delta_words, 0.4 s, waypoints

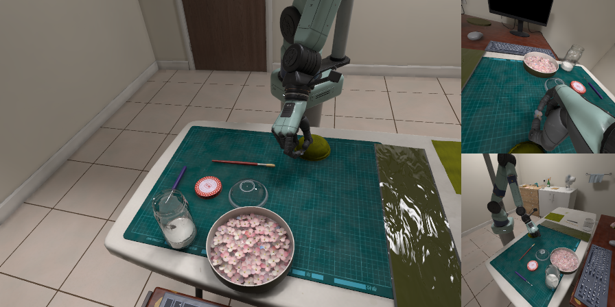R 133 504 547, 27 93 -24, -71 1 -71, 8, tips 18 29 106, 18 61 108, 6 44 68, -10 42 60, -21 41 55. Camera 562, -7 66 75, 99 10 0

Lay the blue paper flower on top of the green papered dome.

R right 50 up 2 away 69 tipnear 6 ccw 12 tipright 7 close 3t500501500i500498499m500500500r500498500l500500500
